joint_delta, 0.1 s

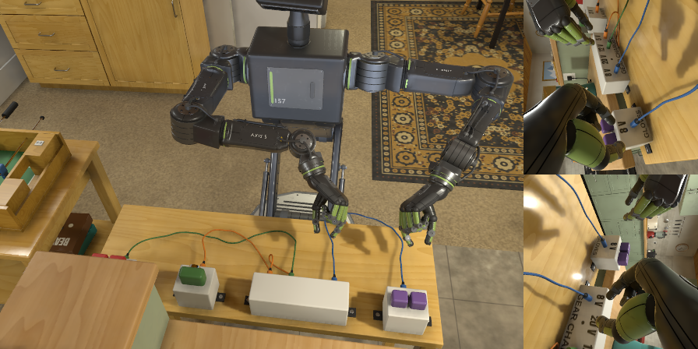R joints 96 7 -96 99 40 -59 20, 516 132 124, 68 -14 -72, 24 97 4, 14, tips 14 26 125, 15 67 126, 6 43 74, -10 41 66, -21 39 59. L joints 105 85 -107 111 100 -30 -70, 514 354 121, 70 17 -69, -26 96 -3, 14, tips 15 -26 124, 15 -68 126, 6 -44 74, -10 -40 66, -21 -39 59. Torso joints 374. Base. Camera 1207 157 1047, -67 -17 -72, -18 98 -6

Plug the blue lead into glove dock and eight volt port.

R528497521552516381568501t500500500i500500500m500500500r500500500l500500500 L535555518569350448690501t500500500i500500499m500500500r500500500l500500499 B500500500
